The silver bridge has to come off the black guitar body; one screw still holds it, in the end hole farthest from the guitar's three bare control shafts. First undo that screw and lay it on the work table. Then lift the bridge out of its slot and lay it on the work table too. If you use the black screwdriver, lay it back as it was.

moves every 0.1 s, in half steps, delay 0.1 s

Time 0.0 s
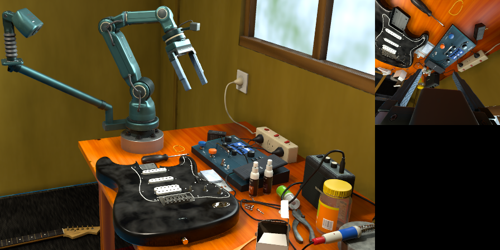C520 R513596605544585470557499582080

hold
R497506498504508501500
R492514497512522501497
R484528492523544501500
R476540489534568499497
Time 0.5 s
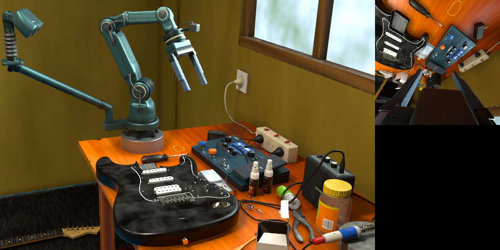C520 R512597605541586471565495576077

R467554488546590500500
R462562489553608500497
R459564489556618499500
R458564494555624501500
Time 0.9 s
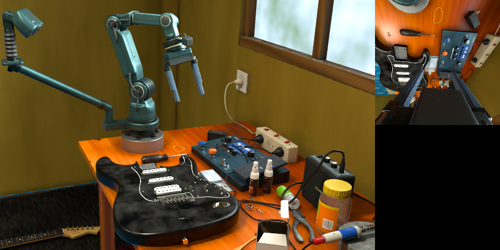C520 R507607603527594477594480527073

R459562496554626503500
R458558501553626504496
R462554503551628503500
R462552506549628506500
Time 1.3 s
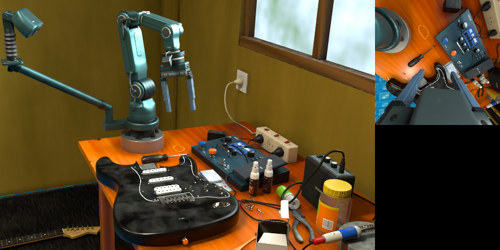C520 R500617603514599493587484453069

R466548508548628508500
R468544512547628510496
R471538514547628510500
R475534515545628511500
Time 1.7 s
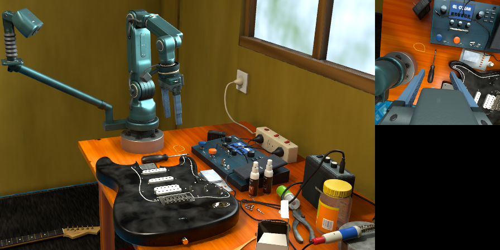C520 R495624604511599511532507406065

R478528514546628514500
R483522515548626515495
R485516514551626518500
R488510514553626519500
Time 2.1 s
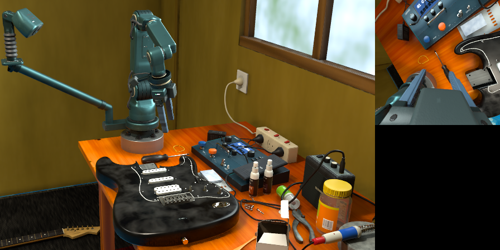C520 R491629607518594528461533414060

R492506512554624520500
R495504511555624518496
R497504508557622519500
R499504504560622519500
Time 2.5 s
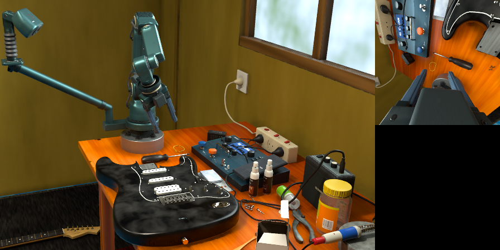C520 R490629609533586538415545473056

R502508501564618519500
R504514498568618517496
R504524493569616515500
R502534489570614514500
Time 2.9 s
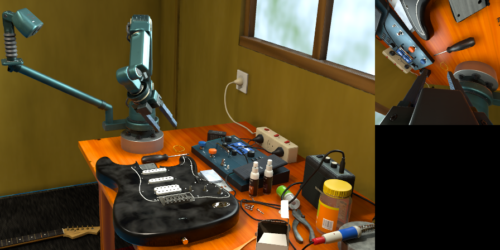C520 R491631609550577540415535539052

R500544486564602512500
R496556485558588510500
R492562487542562506500
R488562489524536504500
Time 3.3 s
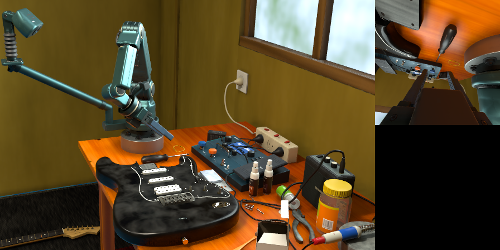C520 R490640606568566532455504589052

R487548494
hold
R496512499
hold
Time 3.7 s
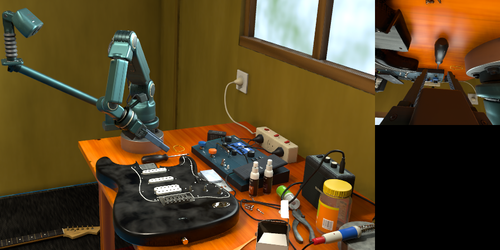C520 R489646605570565530461500592052

hold
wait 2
R497514498500498500496
R492528497500498500494
R491542496
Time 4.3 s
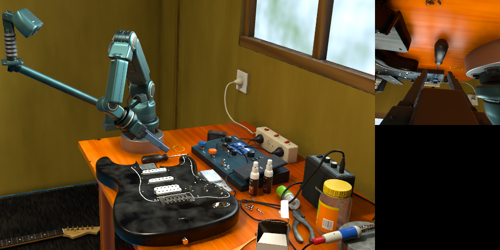C520 R489647605569565530460500592046

R488546497
R489544498
R489538498
R494524498499500502500
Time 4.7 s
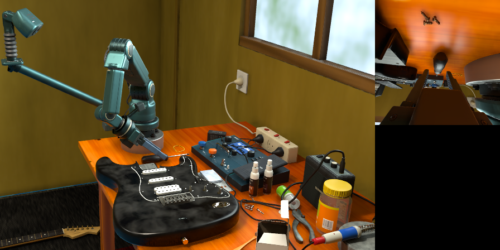C520 R487654605570565531460500592046

hold
hold
R499502502500500500460
R500500500500500500460
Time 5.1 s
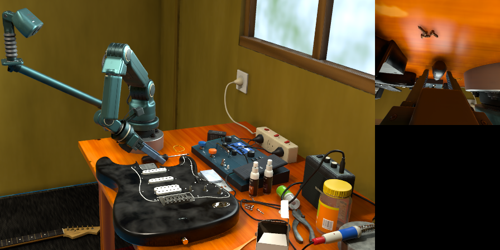C520 R486656605569566530460500592046

R500500500500500500466
R500500500
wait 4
R504474501502500497500
R507446497503498495500
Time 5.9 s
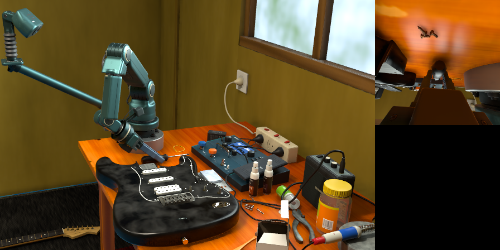C520 R486656605569566530460500592026

R500410493504488501500
R485390483503474514500
R456386461499454538500
R433394435492440562500
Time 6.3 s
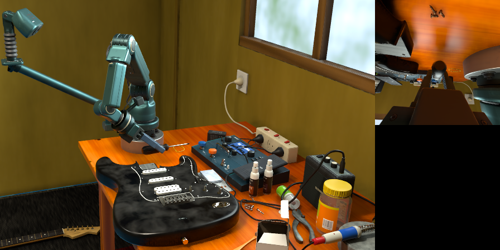C520 R485642603564567537453497588026

R425408401481436579500
R434420373468442582500
R458430351457450577500
R483436339448458569500
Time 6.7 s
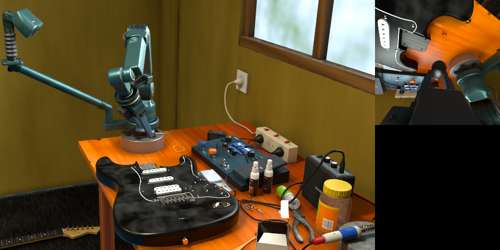C520 R475629590523587544431482570026

R511442334440466561500
R536446333431472552500
R561454338425476543500
R583460346422478534500
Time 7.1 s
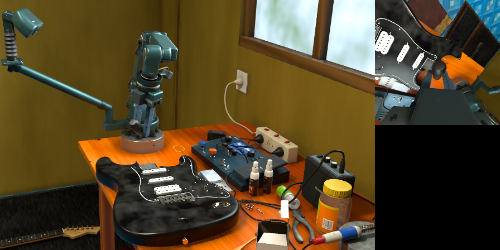C520 R474619564481597516425475561026

R601472361420482526500
R608480380424484516500
R597488411437486508500
R576494438452488504500
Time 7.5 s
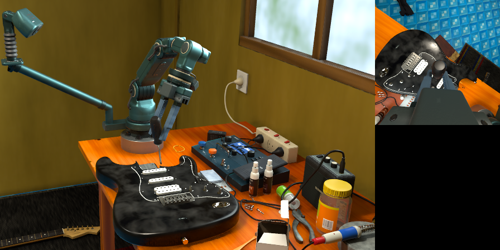C520 R491613539464588468422491562026

R546498464
R524500482
R509500494496498499500
hold
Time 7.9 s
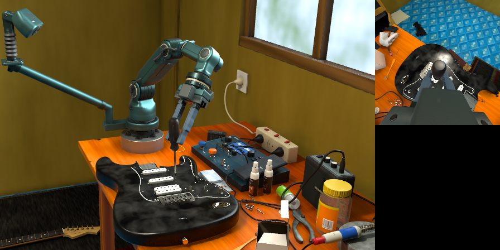C520 R498613533465581453419500559026

hold
hold
hold
R488506482496500502500
R478512461494500506500
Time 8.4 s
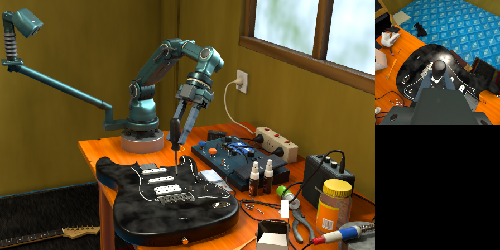C520 R498613533466581452419500559026

R467518442490500508500
R464522435489500509500
R471530447490500508500
R482534466
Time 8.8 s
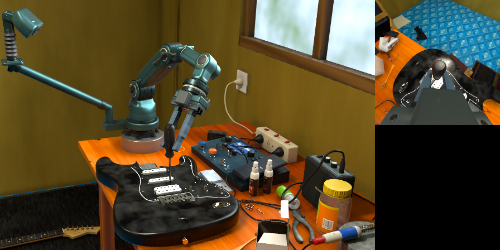C520 R493616524462577449419500559026

R492526483
hold
hold
hold
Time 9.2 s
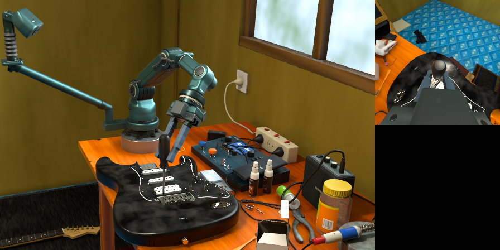C520 R492620521461575447419500559026

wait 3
R499502502
R498504503
hold
R499506502
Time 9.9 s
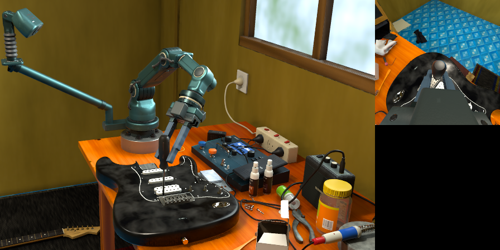C520 R492620521461575447419500559026

R500512500
R500518500
hold
hold
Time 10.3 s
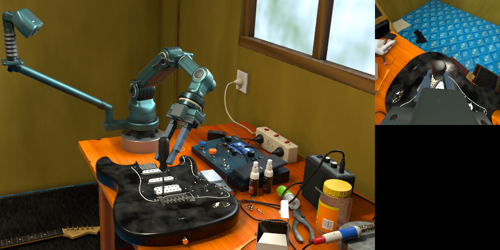C520 R492621522461575447419500559026

R500512500
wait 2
R501510498501478498500
R501510498501454498500
R503510499501432498500
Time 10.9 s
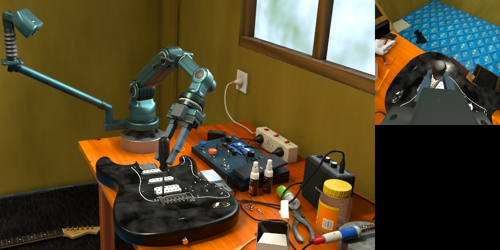C520 R492621522462575446418500557026

R503510502501422498500
R503512502501420498500
R503512502503424499500
R503512502503436499500
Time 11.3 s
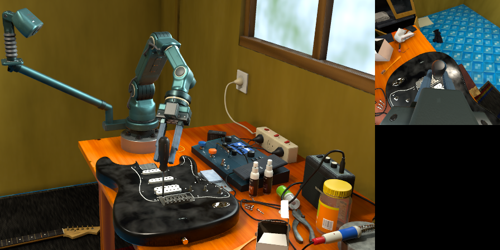C520 R492621521486575435402500521026

R502512504503446499500
R501512503502456501500
R501512503502460501500
R501512503503464502500
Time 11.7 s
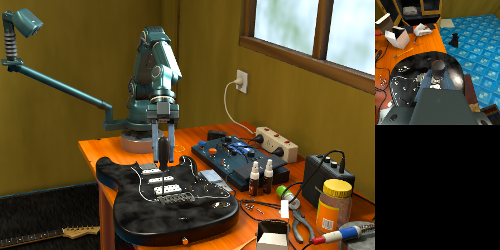C520 R492621521508575434401500488026

R501512503503462502500
R501512503503460502500
R501512503503456502500
R501512503503446502500
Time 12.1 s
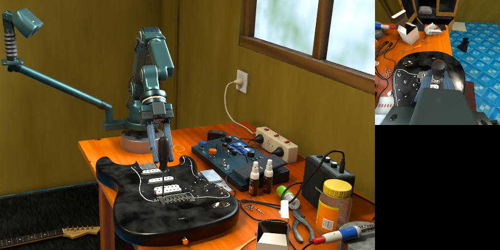C520 R492621522523574437406500466026

R503512502503438502500
R503512502502428504500
R503512502501422503500
R502510504501422503500
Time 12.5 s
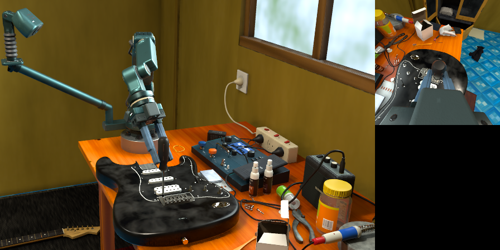C520 R492621521540575447419501441026

R502510504499430502500
R502508504499452502500
R502504501501486503500
R503498499501506503500
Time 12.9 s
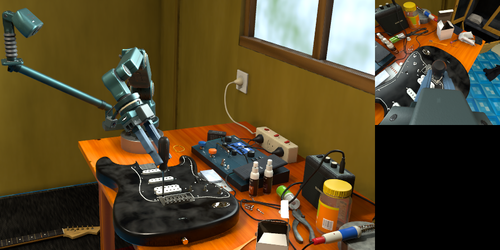C520 R493621522557575466448500415026

R503494499
R502492501500506500500
R500492500
hold
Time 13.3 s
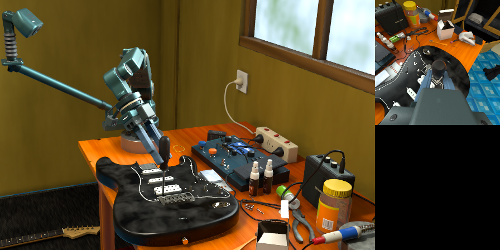C520 R493621522555576464445500416026

R500498500500500500500
hold
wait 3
R499498497500522500500
R499498497500546500500
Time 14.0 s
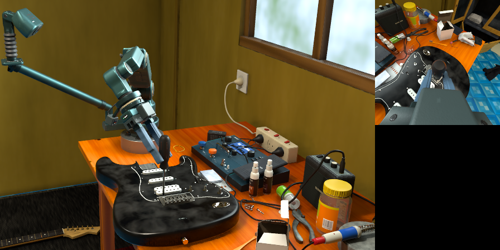C520 R493620522555575464445500417026

R498498499500566500500
R497500501500572500500
R497500501500568500500
R497500501500560500500
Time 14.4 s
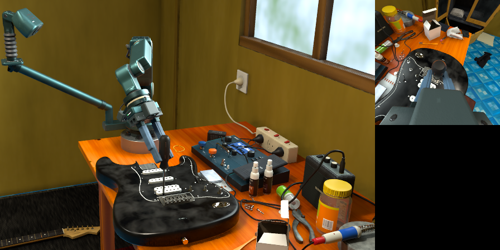C520 R493620521542576449423500437026

R498498499500552500500
R498498499500544500500
R499498497500538500500
R500498500498536499500
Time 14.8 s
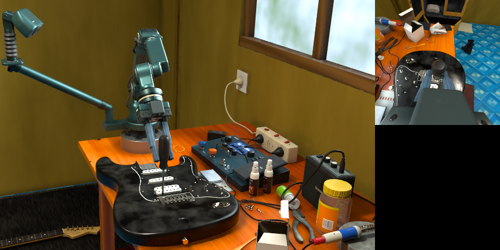C520 R492620521523576439407500464026

R500498500498534499500
R500498500498534499500
R498500499500534500500
R498500499500538500500
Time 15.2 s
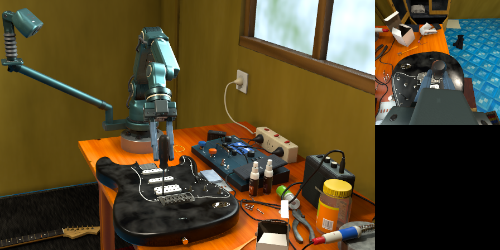C520 R492620521510575435401500485026

R498500499500548500500
R498498499498558499500
R498498499498568499500
R496498499498574499500
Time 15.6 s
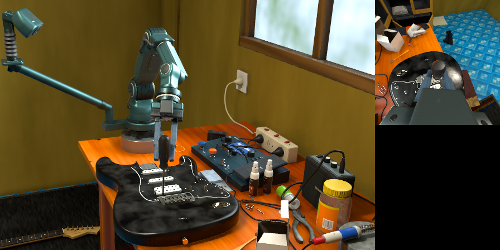C520 R492620521495576435400499507026

R496498499498576499500
R497500501498572499500
R499502502498554499500
R501502503
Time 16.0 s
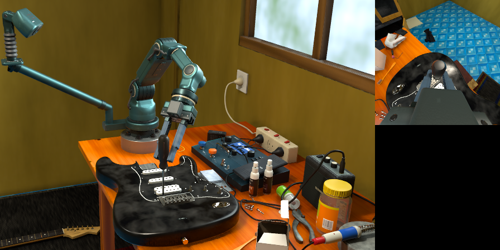C520 R491620521469575442412500547026

R501500503500512500500
hold
R500500500
hold
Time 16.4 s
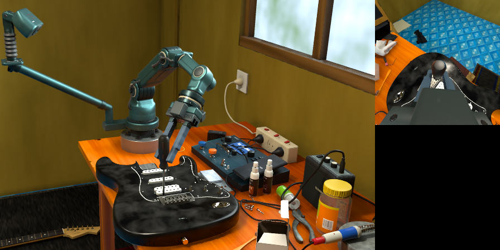C520 R492620521461575447419500559026

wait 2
R500500500499500502500
R500502500
R500504500
R500510500
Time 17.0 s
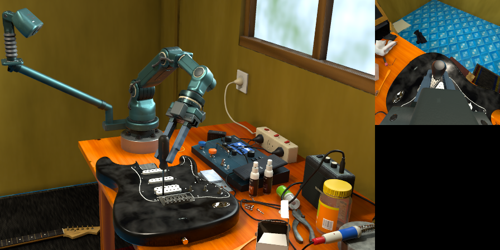C520 R491620521461575447419500559026

R500516500500496500500
R501514498500478500500
R503510499500456500500
R503510499500434500500
